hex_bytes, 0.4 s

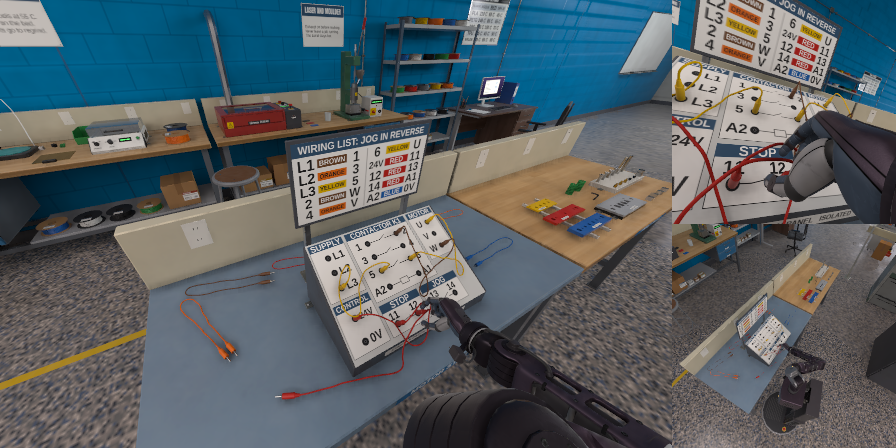R 220 543 379, -48 77 43, 9 -44 89, 15, tips 13 20 104, 13 59 105, 6 37 63, -8 34 55, -18 33 49. Base. Head -43 35. Camera 671, 0 57 82, 100 0 0

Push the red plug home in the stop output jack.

A716748A890387E857D0A800800800800800800800800800800800800800800800800800800800800
